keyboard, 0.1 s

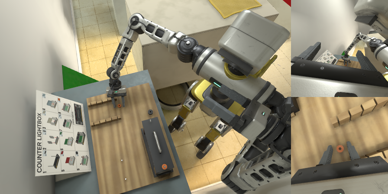R -186 976 452, 5 85 -53, -99 0 -10, 44. L 175 414 217, -72 6 69, 61 53 59, 110. Base. Camera 1845, -2 89 46, 100 3 0

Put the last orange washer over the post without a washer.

R> x40
